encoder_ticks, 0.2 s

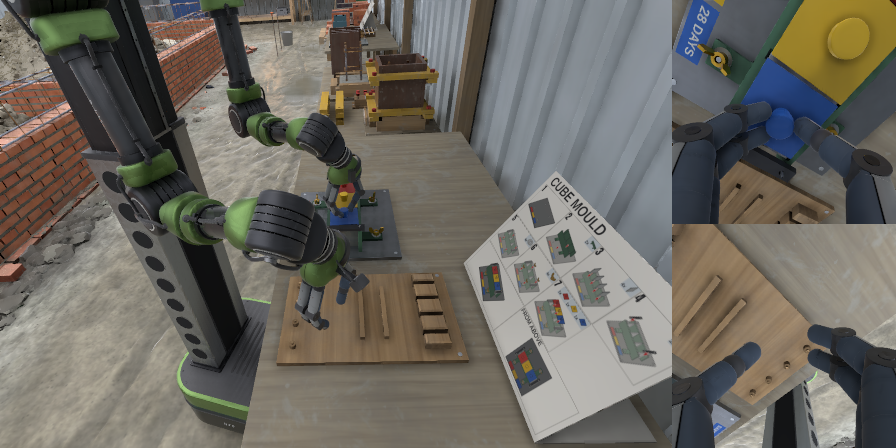R joints 24 7 105 42 -105 105, 494 -323 1013, 0 0 -100, -42 -91 0, 39, tips 0 -29 145, 12 28 147, -12 28 146. L joints -36 -2 106 -38 -96 -107, 422 50 959, -3 -1 -100, 72 70 -3, 18, tips 0 17 145, 12 -19 146, -12 -19 146. Torso joints 772. Base. Camera 637 -702 1500, -25 76 -60, 96 27 -6
2316,2127,3238,2525,850,3243,39,0,-29,145,12,28,147,-12,28,146,1638,2027,3254,1617,960,834,18,0,17,145,12,-19,146,-12,-19,146,772,0,0,2048

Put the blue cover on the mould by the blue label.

2316,2127,3238,2525,850,3242,39,0,-28,145,12,29,147,-12,28,146,1637,2030,3280,1615,937,817,36,0,31,145,12,-31,146,-12,-31,146,772,0,0,2048
